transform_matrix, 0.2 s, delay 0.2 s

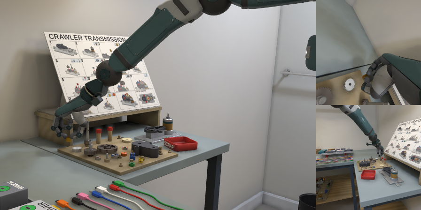R 787 151 37, 6 -7 -100, 96 29 3, 2, tips 18 33 107, 19 56 109, 6 44 68. Base. Camera 125 1036 336, 39 -91 -17, -92 -40 5
matrix: -0.285 0.957 0.055 0.787 0.955 0.288 -0.068 0.151 -0.081 0.033 -0.996 0.037; gripper: 0.002; thumb: 0.018 0.033 0.107; index: 0.019 0.056 0.109; middle: 0.006 0.044 0.068
base: 0.000 0.000 0.000

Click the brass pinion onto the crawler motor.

matrix: -0.283 0.957 0.054 0.787 0.956 0.287 -0.068 0.150 -0.080 0.033 -0.996 0.055; gripper: 0.000; thumb: 0.019 0.044 0.101; index: 0.021 0.045 0.103; middle: 0.006 0.045 0.065
